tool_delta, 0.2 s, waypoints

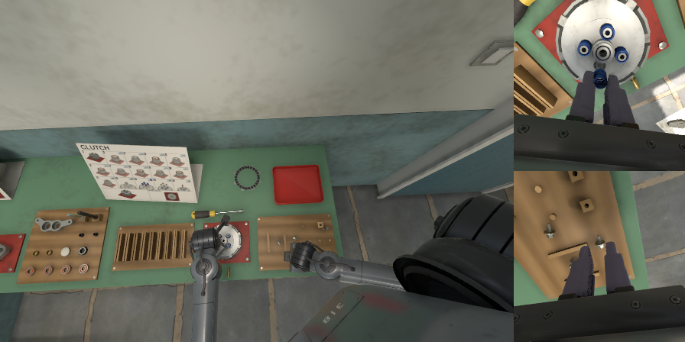R 140 942 11, 0 100 0, -8 0 -100, 18. L -150 910 54, -1 100 0, 74 0 -67, 17. Base. Head -39 69. Camera 1803, 0 93 36, 100 0 0

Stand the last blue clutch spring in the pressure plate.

R500500500 L500500501500500500484 B500500500
